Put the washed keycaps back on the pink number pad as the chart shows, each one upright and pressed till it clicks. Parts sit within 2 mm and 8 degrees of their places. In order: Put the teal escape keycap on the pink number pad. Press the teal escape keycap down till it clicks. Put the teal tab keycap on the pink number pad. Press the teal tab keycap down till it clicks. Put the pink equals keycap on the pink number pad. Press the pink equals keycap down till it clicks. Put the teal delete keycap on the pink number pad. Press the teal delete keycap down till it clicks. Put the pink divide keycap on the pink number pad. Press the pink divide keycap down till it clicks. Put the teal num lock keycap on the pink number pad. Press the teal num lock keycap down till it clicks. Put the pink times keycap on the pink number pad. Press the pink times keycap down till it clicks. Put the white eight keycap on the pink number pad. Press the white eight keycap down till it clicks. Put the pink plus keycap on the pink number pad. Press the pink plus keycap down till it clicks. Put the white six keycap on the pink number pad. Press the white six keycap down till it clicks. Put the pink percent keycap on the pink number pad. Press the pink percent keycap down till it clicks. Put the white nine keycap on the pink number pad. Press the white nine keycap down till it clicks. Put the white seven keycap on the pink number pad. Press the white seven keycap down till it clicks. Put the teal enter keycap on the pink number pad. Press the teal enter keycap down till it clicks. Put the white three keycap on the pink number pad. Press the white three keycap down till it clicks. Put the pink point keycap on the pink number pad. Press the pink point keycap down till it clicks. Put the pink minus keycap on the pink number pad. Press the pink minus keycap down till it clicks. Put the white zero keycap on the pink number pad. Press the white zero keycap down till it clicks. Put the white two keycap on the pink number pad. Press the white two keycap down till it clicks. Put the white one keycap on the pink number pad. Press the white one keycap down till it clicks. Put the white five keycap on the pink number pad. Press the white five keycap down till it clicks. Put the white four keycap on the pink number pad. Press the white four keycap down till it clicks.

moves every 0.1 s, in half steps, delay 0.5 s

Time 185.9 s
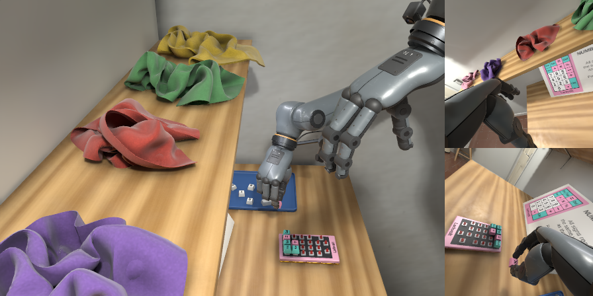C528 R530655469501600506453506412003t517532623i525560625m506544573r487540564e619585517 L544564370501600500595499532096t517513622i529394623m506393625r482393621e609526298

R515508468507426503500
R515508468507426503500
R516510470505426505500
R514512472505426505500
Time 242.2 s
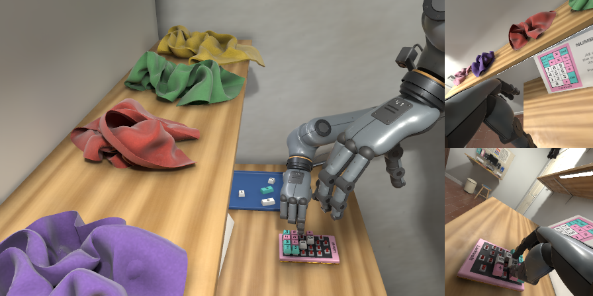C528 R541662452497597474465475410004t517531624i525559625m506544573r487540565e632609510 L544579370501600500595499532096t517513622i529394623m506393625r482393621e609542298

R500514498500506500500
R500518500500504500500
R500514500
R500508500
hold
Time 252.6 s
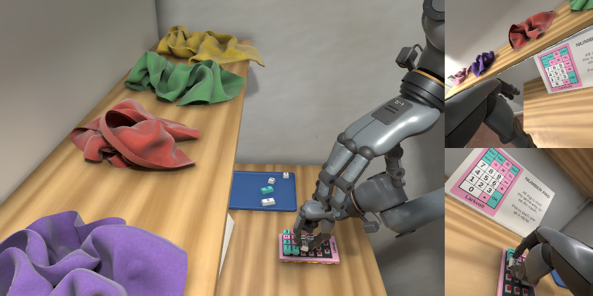C528 R542665441474597503411475537004t516531624i525559625m506544572r487541564e660625463 L544579369501600500595499532096t517513622i529394623m506393625r482393621e609542298

Rt500501500i500498500
Ri500499500
Rt500499500i500501500
Ri500502500
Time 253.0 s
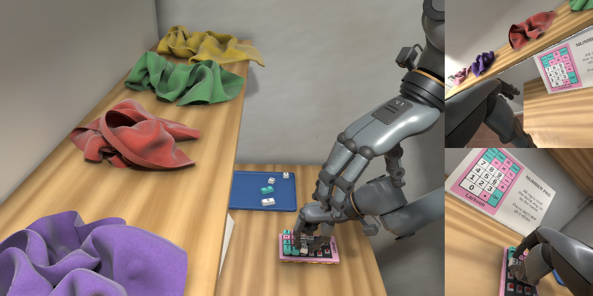C528 R542666441474597503411475537003t517532623i525560625m506544572r487541564e660625465 L544579369501600500595499532096t517513622i529394623m506393625r482393621e609542298

Rt500497500i500502500
Rt500496500i500503500
hold
Ri500503500
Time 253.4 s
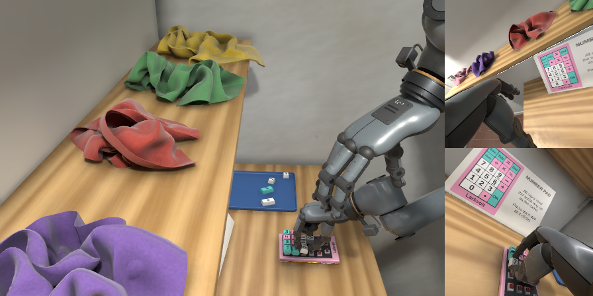C528 R542666441474597503410475537004t517532623i525560625m506544572r487541564e660625465 L544579369501600500595499532096t517513622i529394623m506393625r482393621e609542298

R500500500t500497501
Rt500497501e496500509
R500496500e492500518
R498484500500502498500t500497500e484502528
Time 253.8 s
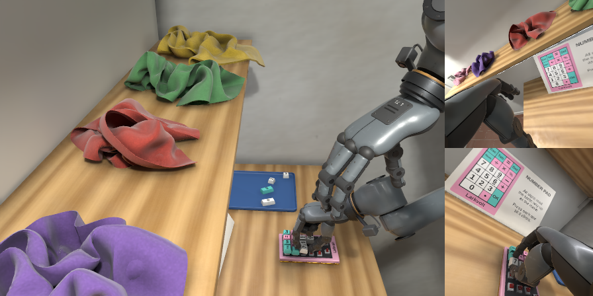C528 R542666441474597503410475537007t517530623i525562625m506544572r487541564e660625465 L544579370501600500595499532096t517513622i529394623m506393625r482393621e609542298

R492474502499500496500e475504534
R480480504499500496500t500501500i500501500m500500501r500500501e461508537
R473492506499500496500t500502500m500500502r500499502e452510535
R479504505m500500502e463506529
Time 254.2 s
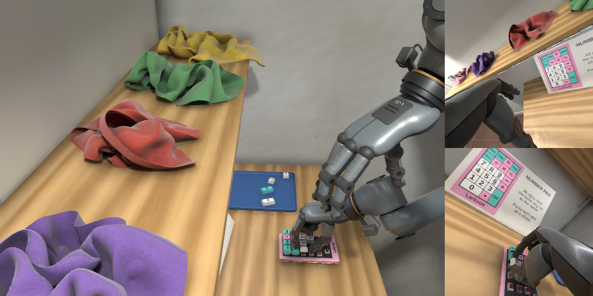C528 R543666441474597503410475537010t517528623i525564625m506544572r487541564e659625467 L544579369501600500595499532096t517513622i529394623m506393625r482393621e609542298

R490514502m500500502r500500502e480500521
R500526500r500500501e492498512
R502532500i500499500
R502532502t500499501
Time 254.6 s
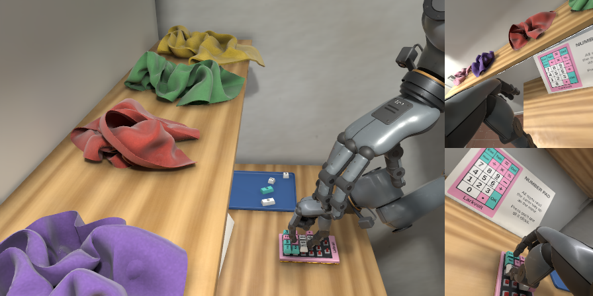C528 R539662442477597503410478537011t517527623i525565625m506544573r487541565e651626474 L544580370501600500595499532096t517513622i529394623m506393625r482393621e609542298

Rt500496502
hold
Rt500492503
R495524505t500492503
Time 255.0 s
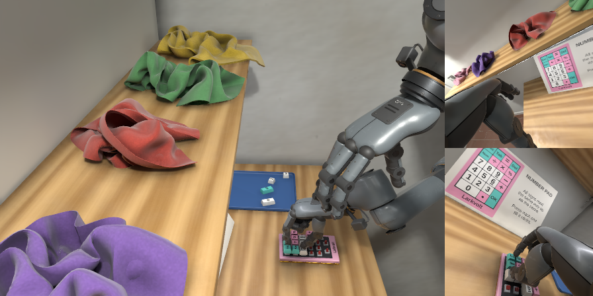C528 R539665442477597502410477537006t517532622i525565625m506544575r487540566e649626477 L545579369500600500595500532096t517513622i529394623m506393625r482393621e609542298

R495504505t500491503
R495482505501502494500t500490502
R491472504499502476500t499490502
R492472502495500458500t499494500e430518489
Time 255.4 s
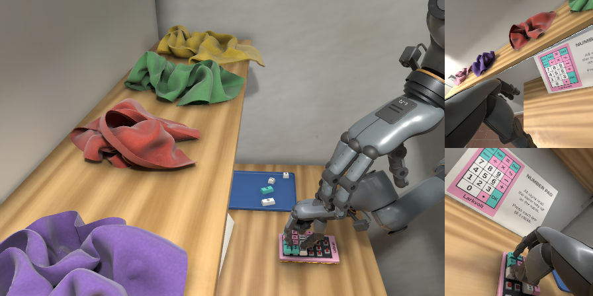C528 R539665442477597502410478537005t517533622i525564625m506544575r487540566e649626477 L545579369500600500595500532096t517513622i529394623m506393625r482393621e609542298

R498482498497498466500t500502499e440510499
Rt500505499e474502502
R502498500t500505499
R502498500
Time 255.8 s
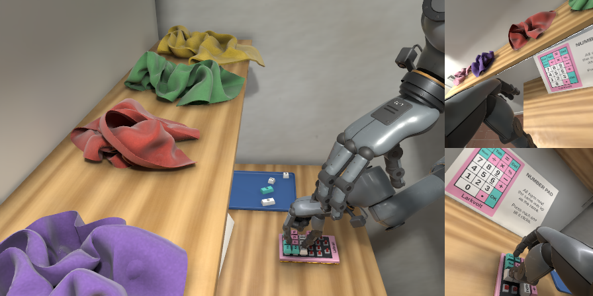C528 R537661443490599501408490538014t517523625i525564625m506544575r487540566e646628475 L544580370501600500595499532096t517513622i529394623m506393625r482393621e609542298

R500498500
R492502512500506500500
R480506541502516500500
R465510582504532501500
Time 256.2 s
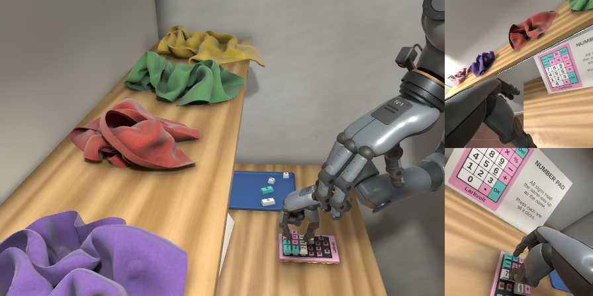C528 R538660443500600500407500537010t517527624i525564625m506544575r487540566e638629475 L544579370501600500595499532096t517513622i529394623m506393625r482393621e609542298

R453514621504548501500e467504501
R452514654504562501500e460502503
R461512675502570502500
R478510677500572502500
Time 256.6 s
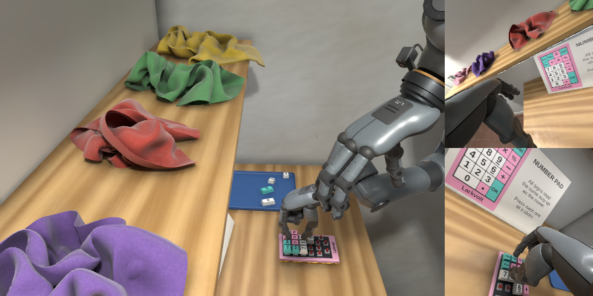C528 R535660449500600501411500545010t517528624i525564625m506544575r487540566e637629475 L544579369501600500595499532096t517513622i529394623m506393625r482393621e609542298

R495510665500572502500
R511512641498564502500
R518512609498552502500
R516508570498536502500
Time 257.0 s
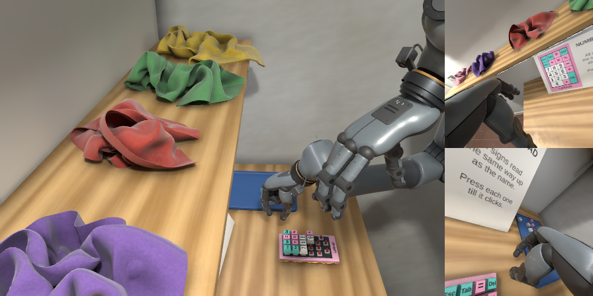C528 R526663478501600503435499576010t517528624i525564625m506544575r487540566e629630474 L544579370501600500595499532096t517513622i529394623m506393625r482393621e609542298

R507502533500518502500
R504500509
hold
hold
